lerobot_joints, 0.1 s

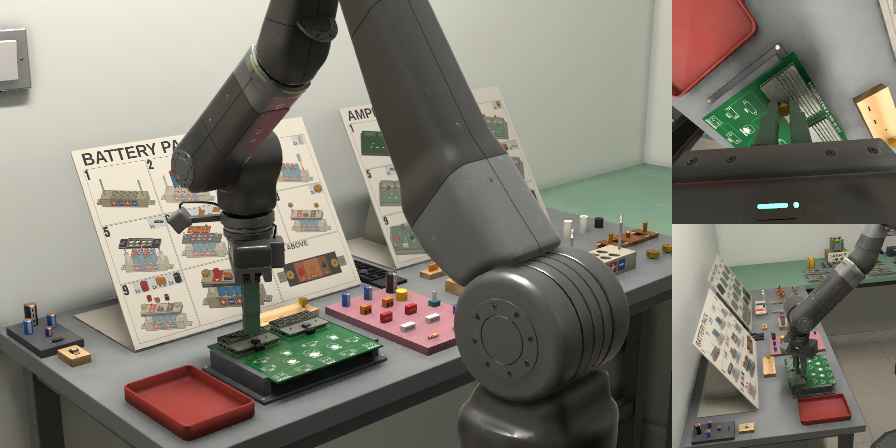R joints 7 43 89 0 48 -56, 539 -127 51, 0 0 -100, 75 -66 0, 12. Torso joints 434. Base. Camera -312 769 529, 60 -76 -27, -79 -62 -1
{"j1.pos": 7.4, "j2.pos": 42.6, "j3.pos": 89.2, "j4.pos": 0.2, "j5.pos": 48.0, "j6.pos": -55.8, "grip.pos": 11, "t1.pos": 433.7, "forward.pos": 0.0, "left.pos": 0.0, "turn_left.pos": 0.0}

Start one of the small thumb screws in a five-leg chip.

{"j1.pos": 7.3, "j2.pos": 42.8, "j3.pos": 89.4, "j4.pos": 0.2, "j5.pos": 47.6, "j6.pos": -55.8, "grip.pos": 7, "t1.pos": 433.7, "forward.pos": -0.1, "left.pos": -0.2, "turn_left.pos": 0.0}
